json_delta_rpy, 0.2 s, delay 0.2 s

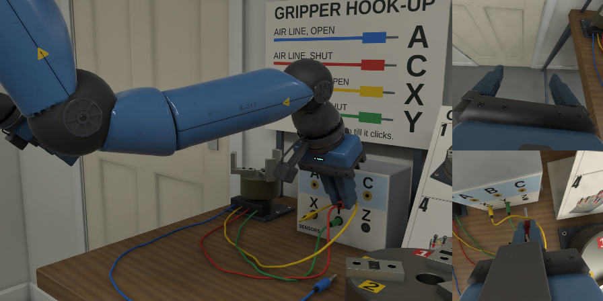R 635 -413 971, 53 -4 -85, -8 -100 0, 12. L 515 212 988, 73 -8 -68, -18 -98 -8, 94. Base. Camera -96 -754 1209, 76 62 -20, 63 -78 -1

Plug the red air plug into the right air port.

{"right": {"position": {"x": -10.0, "y": 0.5, "z": -2.6}, "rotation": {"roll": 0.7, "pitch": 7.6, "yaw": 0.1}, "grip": 0.00}, "base": {"forward": 0.3, "left": 0.0, "turn_left": 0.0}}
